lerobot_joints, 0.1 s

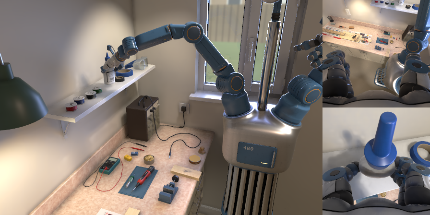R joints 43 14 -24 75 128 -41 -21, 185 -807 636, -20 -75 -63, -97 26 0, 58, tips 0 -40 116, 15 41 117, -15 40 117. L joints -54 -29 -29 111 14 68 39, 284 110 788, 19 -82 -55, -96 -28 9, 115, tips 0 72 116, 15 -71 117, -15 -71 117. Torso joints 529. Camera 1314 -53 1001, -84 -34 -42, -36 93 -3
{"right_j1.pos": 42.9, "right_j2.pos": 14.3, "right_j3.pos": -24.3, "right_j4.pos": 75.4, "right_j5.pos": 128.0, "right_j6.pos": -41.0, "right_j7.pos": -21.1, "right_grip.pos": 51, "right_thumb_x.pos": 0.0, "right_thumb_y.pos": -40.4, "right_thumb_z.pos": 115.6, "right_index_x.pos": 15.4, "right_index_y.pos": 40.6, "right_index_z.pos": 117.1, "right_middle_x.pos": -15.1, "right_middle_y.pos": 39.9, "right_middle_z.pos": 117.4, "left_j1.pos": -54.1, "left_j2.pos": -28.5, "left_j3.pos": -29.5, "left_j4.pos": 111.4, "left_j5.pos": 14.3, "left_j6.pos": 68.1, "left_j7.pos": 38.7, "left_grip.pos": 100, "left_thumb_x.pos": 0.0, "left_thumb_y.pos": 72.0, "left_thumb_z.pos": 115.6, "left_index_x.pos": 15.2, "left_index_y.pos": -70.7, "left_index_z.pos": 117.3, "left_middle_x.pos": -15.2, "left_middle_y.pos": -70.7, "left_middle_z.pos": 117.3, "t1.pos": 528.9}

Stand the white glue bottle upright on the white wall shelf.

{"right_j1.pos": 42.5, "right_j2.pos": 14.8, "right_j3.pos": -24.9, "right_j4.pos": 77.3, "right_j5.pos": 126.2, "right_j6.pos": -39.5, "right_j7.pos": -18.3, "right_grip.pos": 38, "right_thumb_x.pos": 0.0, "right_thumb_y.pos": -29.2, "right_thumb_z.pos": 112.8, "right_index_x.pos": 15.4, "right_index_y.pos": 30.7, "right_index_z.pos": 115.4, "right_middle_x.pos": -13.8, "right_middle_y.pos": 31.0, "right_middle_z.pos": 116.0, "left_j1.pos": -54.1, "left_j2.pos": -28.6, "left_j3.pos": -29.5, "left_j4.pos": 111.4, "left_j5.pos": 14.2, "left_j6.pos": 68.1, "left_j7.pos": 38.7, "left_grip.pos": 100, "left_thumb_x.pos": 0.0, "left_thumb_y.pos": 72.0, "left_thumb_z.pos": 115.6, "left_index_x.pos": 15.2, "left_index_y.pos": -70.7, "left_index_z.pos": 117.3, "left_middle_x.pos": -15.2, "left_middle_y.pos": -70.7, "left_middle_z.pos": 117.3, "t1.pos": 528.9}
